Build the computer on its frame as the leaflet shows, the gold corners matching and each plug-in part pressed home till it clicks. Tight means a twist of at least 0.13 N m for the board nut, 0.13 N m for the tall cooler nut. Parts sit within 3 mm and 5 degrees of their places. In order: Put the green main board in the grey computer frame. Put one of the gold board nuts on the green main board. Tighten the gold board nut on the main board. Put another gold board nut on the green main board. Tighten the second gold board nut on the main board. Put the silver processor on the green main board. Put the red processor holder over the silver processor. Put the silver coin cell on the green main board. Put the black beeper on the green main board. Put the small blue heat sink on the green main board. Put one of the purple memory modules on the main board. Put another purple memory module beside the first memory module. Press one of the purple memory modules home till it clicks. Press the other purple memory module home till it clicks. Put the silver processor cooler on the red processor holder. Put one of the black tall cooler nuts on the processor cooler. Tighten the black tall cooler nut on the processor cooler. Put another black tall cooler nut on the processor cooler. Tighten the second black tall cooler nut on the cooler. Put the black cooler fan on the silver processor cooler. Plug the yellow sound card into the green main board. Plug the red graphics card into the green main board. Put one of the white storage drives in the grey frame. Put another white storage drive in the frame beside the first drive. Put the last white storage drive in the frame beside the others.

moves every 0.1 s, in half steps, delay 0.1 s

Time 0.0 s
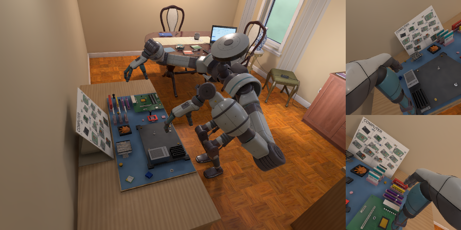C539 R450675567500600500406500467119t521486652i530630654m506630655e493678674 L525674445499600500594501534119t522514652i530370654m506370654e634678402

hold
R500494500 L500494500
R500482500e503476505 L500484500e492498503
R500468500e507456507 L500468500e491490504
R503454501e508442509 L503456501e492476505
R503448501e506442506 L503448501e487472506
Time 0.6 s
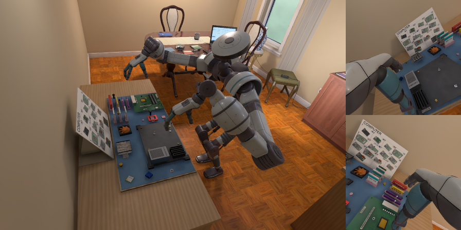C539 R450669567500600500406500467119t521486652i530630654m506630655e494670675 L525668445499600500594501534119t522514652i530370654m506370654e632676403

R501438502e504438502 L500438500498500501500e480468506
R500444500e506444501 L498444501e484466505
R500454500498500501500e507450503 L498454501e493464504
R500456500e508450505 L500456500e496464505
R498452501e507446503 L500452500e495462503
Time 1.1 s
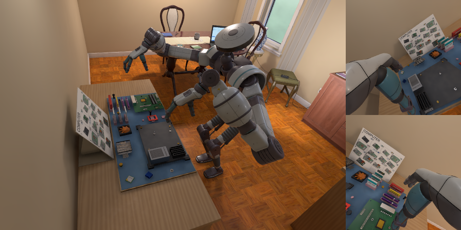C539 R450655567500600500406500467119t521486652i530630654m506630655e495656676 L525654445499600499594501534119t522514652i530370654m506370654e629667404

R500452500e506448501 L500452500e493462504
R500456500e506450501 L500456500e496464505
R500458500e507448503 L500456500e498462504
R500460500e507450503 L500460500e498464504
R500466500e507456503 L500468500e499470506
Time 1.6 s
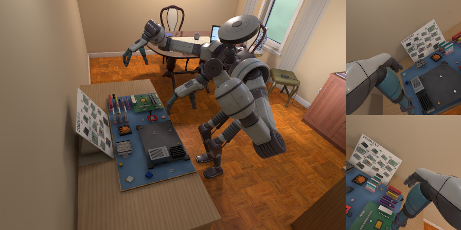C539 R450643567500600500406500467119t521486652i530630654m506630655e497642676 L525642445499600499594501534119t522514652i530370654m506370654e628657405

R497480499502500499500e508464505 L497480499502500499500e503476505
R497496499e505480504 L497494499e503488505
Le499500503
hold
hold
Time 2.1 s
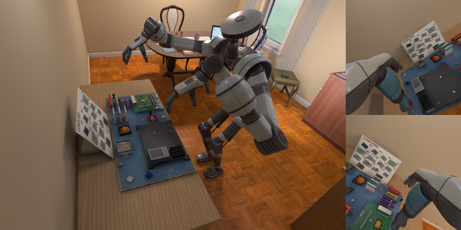C539 R450641567500600500406501467119t521486652i530630654m506630655e498638677 L524640445499600500594500534119t522514652i530370654m506370654e628655406

hold
hold
B500502500
B501505500
B501508500
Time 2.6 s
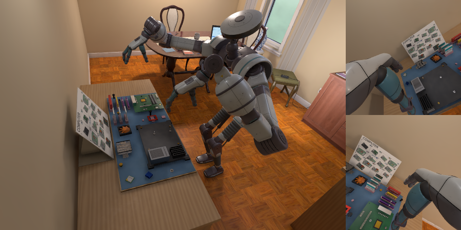C539 R450641566500600500406500467119t521486652i530630654m506630655e498638676 L525639444499600500594501534119t522514652i530370654m506370654e628654405

B501512500
B501516500
B502519500
B503522500
B503525500
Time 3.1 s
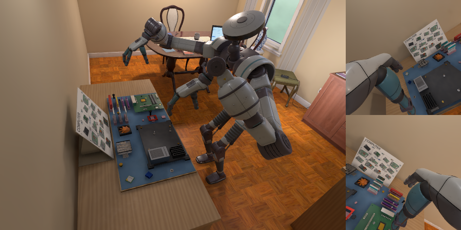C539 R452641558500600500406500467119t521486652i530630654m506630655e500638668 L527639436499600500594501534119t522514652i530370654m506370654e630654397

B503528500
B503531500
B504533500
B504535500
B504537501
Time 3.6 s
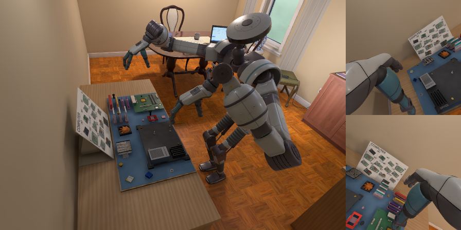C539 R456641542500600500406500467119t521486652i530630654m506630655e504638652 L530639420499600500594501534119t522514652i530370654m506370654e634654381

B504538501
B505539500
B505540500
B504541500
B504541500
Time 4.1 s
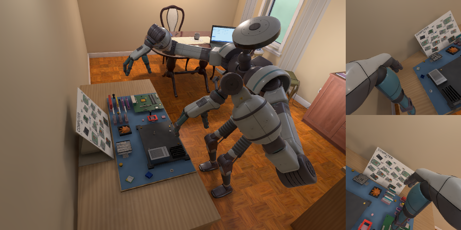C539 R460641522500600500406500467119t521486652i530630654m506630655e508638632 L535640400499600500594501534119t522514652i530370654m506370654e639654361

B505541500
B505541500
B504540500
B504539500
B504537500
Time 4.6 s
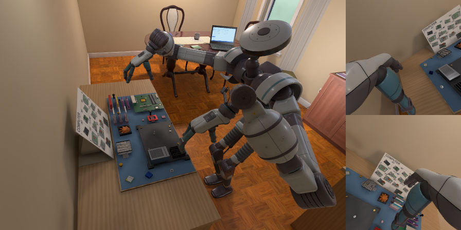C539 R465641501500600500406500467119t521486652i530630654m506630655e513638611 L540640379499600500594501534119t522514652i530370654m506370654e644654341

B504535500
B504533500
B504532501
B503529500
B503526500
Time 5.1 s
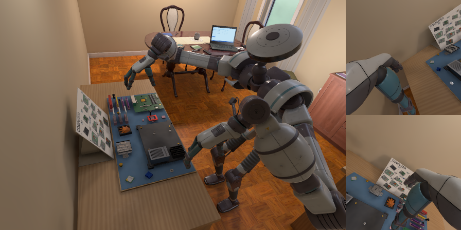C539 R469641484500600500406500467119t521486652i530630654m506630655e517638594 L544640362499600500594501534119t522514652i530370654m506370654e648654324

B502523500
B502521500
B502517500
B502514500
B501510500
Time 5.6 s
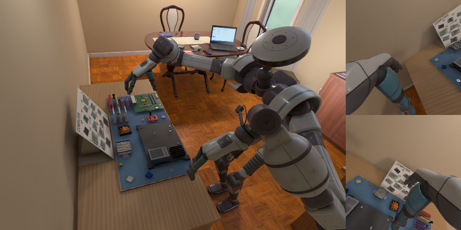C539 R471641474500600500406500467119t521486652i530630654m506630655e519638585 L546640352499600500594501534119t522514652i530370654m506370654e650654314

B501506500
hold
hold
hold
hold
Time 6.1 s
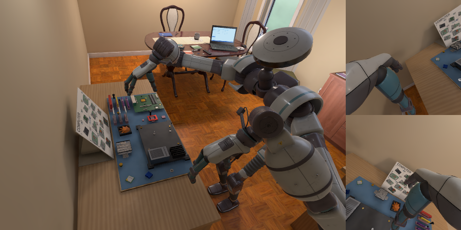C539 R471641473500600500406500467119t521486652i530630654m506630655e519638583 L546639351499600500594501534119t522514652i530370654m506370654e650654313

hold
hold
hold
hold
hold
hold
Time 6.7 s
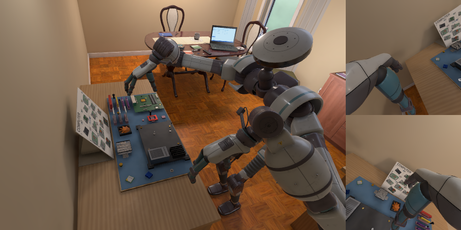C539 R472641473500600500406500467119t521486652i530630654m506630655e519638583 L547639351499600500594501534119t522514652i530370654m506370654e650654313

R503502498499500498500
R506504494495500496500
R509508492493498493500
R512510490492498491500e505500511
R516512487488498489500e507498515
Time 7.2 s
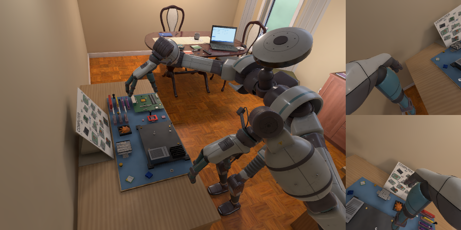C539 R474642471505600496406503466119t521486652i530630654m506630655e520639584 L547640351499600500594501534119t522514652i530370654m506370654e650654313

R521512484487498487500e507502515
R526512481485498484500e507508510
R529514479481498481500e509508513
R533512477478498476500e510508515
R538512478475498473500e511510517
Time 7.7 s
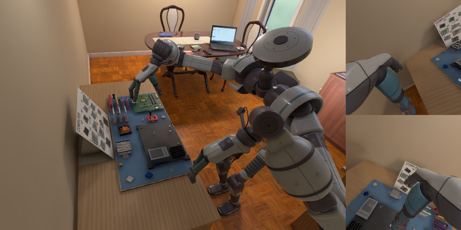C539 R481645465520596482408512463119t521486652i530630654m506630655e522640587 L547640351499600500594501534119t522514652i530370654m506370654e651654313

R541504476474500471500e511508517
R545504473472502468500e513508520
R546498472470502465500e514508522
R549492476468504461500e517510527
R549484476467506457500e517510527
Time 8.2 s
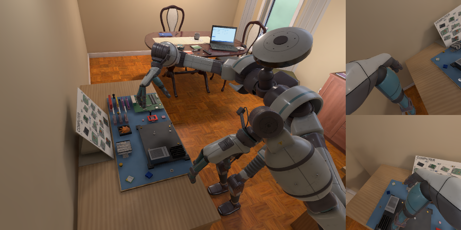C539 R494645458545579459413529459119t521486652i530630654m506630655e525642592 L547640351499600500594501534119t522514652i530370654m506370654e650654313

R548476478467508452500e518510524
R544470479465510449500e519510526
R539462482465512446500e521510529
R533454488465514442500e522510526
R525444491465514439500e523510528
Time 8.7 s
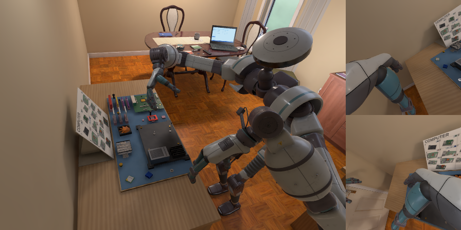C539 R506634452567537436428553455119t521486652i530630654m506630655e530644599 L547639351499600500594501534119t522514652i530370654m506370654e651654313

R515440497465516435500e524508530
R503436501465520432500e525508531
R488434508466522429500e527510530
R475434514467522426500e528508532
R460438523466522422500e529502534
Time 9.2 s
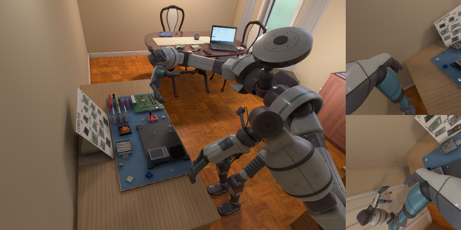C539 R505615452559476423459573446119t521486652i530630654m506630655e536646606 L547639351499600500594501534119t522514652i530370654m506370654e651654313

R446444530468524418500e530506531
R433452536470526417500e530504531
R423464543470526417500e530500531
R413482549472526416500e531504530
R404494555472526413500e530502528
